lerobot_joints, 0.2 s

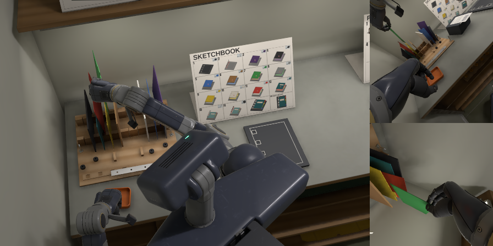R joints 23 62 -45 85 18 -62 -49, 710 -176 321, 77 -50 -40, 53 85 -2, 0, tips 17 40 124, 23 51 122, 3 51 123, -10 40 66, -21 39 59. L joints 36 18 -55 127 33 -92 -11, 380 43 139, 8 -11 -99, -65 75 -14, 8, tips 15 -31 124, 15 -62 125, 6 -44 74, -10 -40 66, -22 -39 60. Torso joints 569. Base. Camera -309 316 1422, 48 -41 -77, -68 -73 -4
{"right_j1.pos": 23.3, "right_j2.pos": 62.2, "right_j3.pos": -45.0, "right_j4.pos": 85.0, "right_j5.pos": 18.0, "right_j6.pos": -61.8, "right_j7.pos": -48.9, "right_grip.pos": 0, "right_thumb_x.pos": 17.0, "right_thumb_y.pos": 39.8, "right_thumb_z.pos": 124.2, "right_index_x.pos": 22.5, "right_index_y.pos": 50.9, "right_index_z.pos": 121.8, "right_middle_x.pos": 3.5, "right_middle_y.pos": 51.5, "right_middle_z.pos": 123.5, "right_ring_x.pos": -9.7, "right_ring_y.pos": 39.8, "right_ring_z.pos": 65.8, "right_little_x.pos": -21.2, "right_little_y.pos": 39.2, "right_little_z.pos": 59.3, "left_j1.pos": 36.3, "left_j2.pos": 18.4, "left_j3.pos": -54.7, "left_j4.pos": 127.2, "left_j5.pos": 33.3, "left_j6.pos": -92.0, "left_j7.pos": -10.7, "left_grip.pos": 8, "left_thumb_x.pos": 14.9, "left_thumb_y.pos": -30.6, "left_thumb_z.pos": 124.5, "left_index_x.pos": 15.3, "left_index_y.pos": -62.4, "left_index_z.pos": 125.3, "left_middle_x.pos": 6.3, "left_middle_y.pos": -44.0, "left_middle_z.pos": 74.2, "left_ring_x.pos": -9.8, "left_ring_y.pos": -40.3, "left_ring_z.pos": 66.1, "left_little_x.pos": -21.6, "left_little_y.pos": -39.1, "left_little_z.pos": 59.7, "t1.pos": 568.7, "forward.pos": 0.0, "left.pos": 0.0, "turn_left.pos": 0.0}

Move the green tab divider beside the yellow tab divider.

{"right_j1.pos": 21.3, "right_j2.pos": 63.3, "right_j3.pos": -45.9, "right_j4.pos": 84.3, "right_j5.pos": 13.3, "right_j6.pos": -64.8, "right_j7.pos": -45.9, "right_grip.pos": 0, "right_thumb_x.pos": 18.2, "right_thumb_y.pos": 53.7, "right_thumb_z.pos": 119.1, "right_index_x.pos": 20.5, "right_index_y.pos": 41.2, "right_index_z.pos": 116.9, "right_middle_x.pos": 4.2, "right_middle_y.pos": 45.9, "right_middle_z.pos": 120.4, "right_ring_x.pos": -9.8, "right_ring_y.pos": 39.8, "right_ring_z.pos": 65.9, "right_little_x.pos": -21.3, "right_little_y.pos": 39.3, "right_little_z.pos": 58.5, "left_j1.pos": 36.3, "left_j2.pos": 18.4, "left_j3.pos": -54.7, "left_j4.pos": 127.2, "left_j5.pos": 33.3, "left_j6.pos": -92.0, "left_j7.pos": -10.7, "left_grip.pos": 8, "left_thumb_x.pos": 14.7, "left_thumb_y.pos": -30.5, "left_thumb_z.pos": 124.3, "left_index_x.pos": 14.8, "left_index_y.pos": -63.1, "left_index_z.pos": 125.3, "left_middle_x.pos": 6.3, "left_middle_y.pos": -43.9, "left_middle_z.pos": 74.5, "left_ring_x.pos": -9.8, "left_ring_y.pos": -40.2, "left_ring_z.pos": 66.4, "left_little_x.pos": -21.3, "left_little_y.pos": -39.2, "left_little_z.pos": 60.0, "t1.pos": 568.7, "forward.pos": 0.0, "left.pos": 0.0, "turn_left.pos": 0.0}
